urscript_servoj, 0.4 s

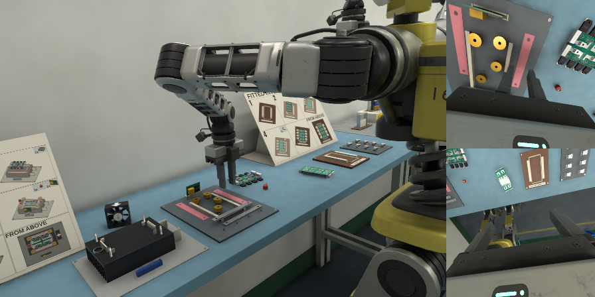R joints -6 120 33 123 -51 94 -136, 298 -286 362, 0 0 -100, 0 -100 0, 110. L joints 95 25 -121 90 96 -61 -117, 460 115 53, -1 0 -100, 1 -100 0, 28. Torso joints 432. Base. Camera -232 709 428, 73 -62 -28, -66 -75 -7
servoj([-0.1025, 2.0879, 0.5826, 2.1427, -0.8940, 1.6326, -2.3654]) # right
rq_move(0) # right
servoj([1.6565, 0.4323, -2.1119, 1.5699, 1.6670, -1.0691, -2.0465]) # left
rq_move(191) # left
set_torso([0.432])
set_base([0.000, 0.000, 0.0000])

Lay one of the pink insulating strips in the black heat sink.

servoj([1.6071, 0.4124, -2.1185, 1.5301, 1.6402, -1.0414, -2.0485]) # left
rq_move(198) # left
